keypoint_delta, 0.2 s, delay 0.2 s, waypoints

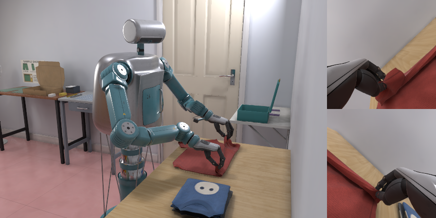R 239 537 1143, 35 92 -16, 84 -39 -39, 0, tips 16 43 122, 25 54 125, 5 54 124. L 337 502 1424, 35 92 -16, -84 39 38, 0, tips 13 -43 122, 25 -53 124, 5 -58 125. Base. Camera 580, 0 24 97, 100 0 0

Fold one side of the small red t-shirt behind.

R481512509519493490517490491t502522489i495483492m500494497 L468525515518493492517489492t505478489i496513493m500509495 B500500500
